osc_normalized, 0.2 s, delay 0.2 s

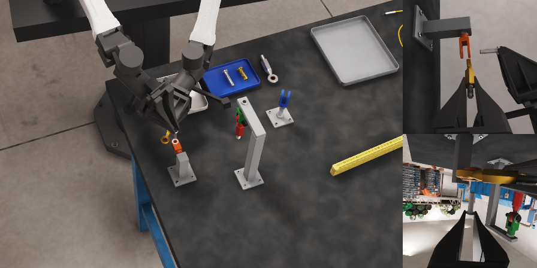R 703 -79 139, 80 53 -28, -56 83 -3, 13. L 653 -68 81, 70 -71 1, 0 1 100, 13. Camera 1540 -300 1452, -51 18 -84, 26 96 5

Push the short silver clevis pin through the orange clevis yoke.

[0.001, 0.000, 0.002, 0.000, 0.000, 0.000, 0.69, 0.001, 0.001, -0.005, 0.003, 0.005, 0.000, 0.77]
